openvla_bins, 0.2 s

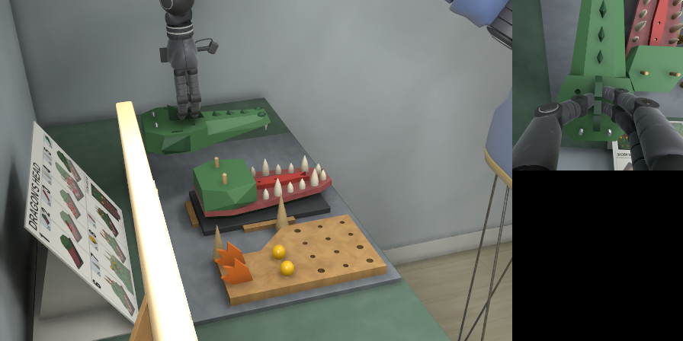R -166 -150 1490, 3 87 49, 26 47 -85, 6, tips 0 -14 176, 15 14 178, -15 14 178. Base. Camera 809, -3 -87 -49

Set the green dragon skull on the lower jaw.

149 133 107 127 127 127 0 128 128 128 128 128 128 128 128 128 128 128 128
